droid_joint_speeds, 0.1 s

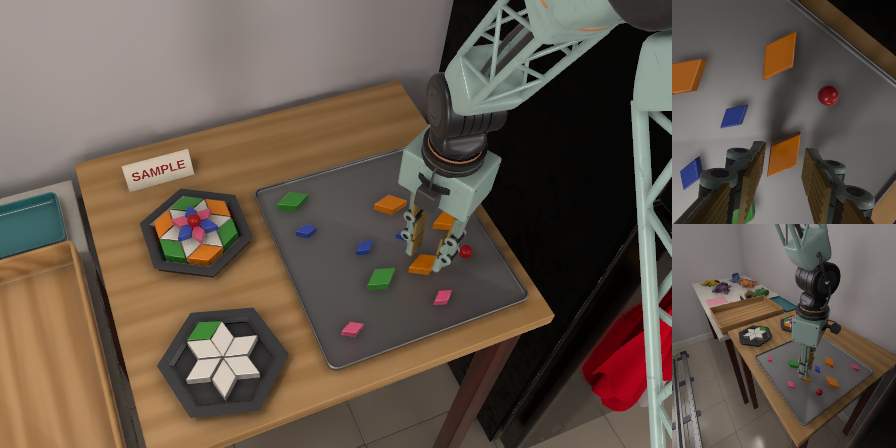R joints 9 39 114 0 28 51, 720 -109 61, 0 0 -100, -87 -50 0, 40. Torso joints 149. Camera 184 319 1026, 53 -25 -81, -38 -92 4

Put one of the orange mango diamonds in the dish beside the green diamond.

[-0.01, 0.07, 0.01, 0.00, -0.08, 0.01, 0.77, 0.000]
